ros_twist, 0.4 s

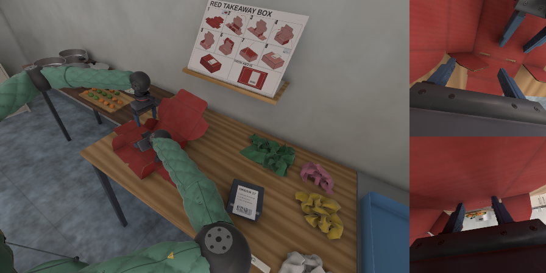R 729 64 818, 0 80 -60, -100 0 0, 54. L 808 119 882, 1 0 -100, -100 0 -1, 86. Base. Camera 394 -571 1475, 60 45 -66, 66 -75 8

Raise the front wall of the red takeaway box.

right_twist: {linear: {x: -0.001, y: 0.001, z: 0.001}, angular: {x: 0.00, y: 0.00, z: 0.00}}
right_gripper: {position: 0.054}
left_twist: {linear: {x: -0.086, y: 0.001, z: 0.009}, angular: {x: 0.00, y: 0.00, z: 0.00}}
left_gripper: {position: 0.086}
cmd_vel: {linear: {x: 0.000, y: 0.000}, angular: {z: 0.000}}
